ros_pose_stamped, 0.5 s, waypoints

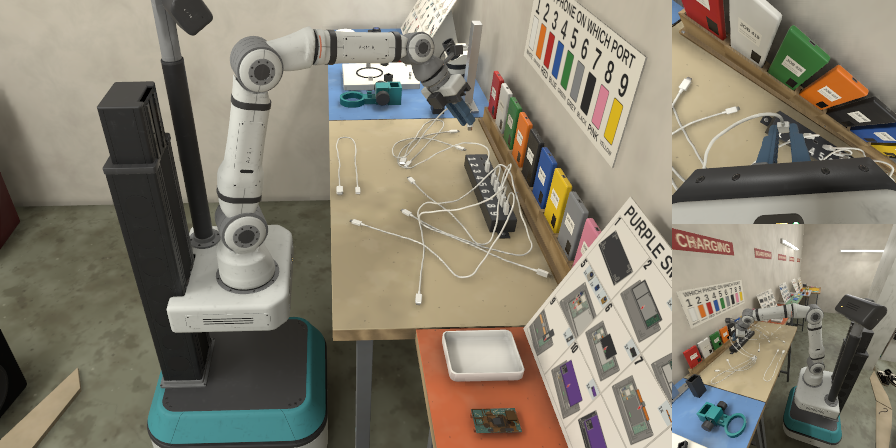R 621 132 131, 61 -5 -79, 48 -77 42, 15. Base. Camera 281 -1175 772, 1 81 -59, 100 -2 -1
pose: {position: {x: 0.6210, y: 0.1322, z: 0.1310}, orientation: {x: 0.892, y: 0.313, z: 0.297, w: 0.134}}
gripper: {position: 0.0146}
base: {forward: 0.0000, left: 0.0000, turn_left: 0.000}

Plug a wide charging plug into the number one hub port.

pose: {position: {x: 0.6376, y: 0.1118, z: 0.1120}, orientation: {x: 0.927, y: 0.058, z: 0.369, w: 0.029}}
gripper: {position: 0.0000}
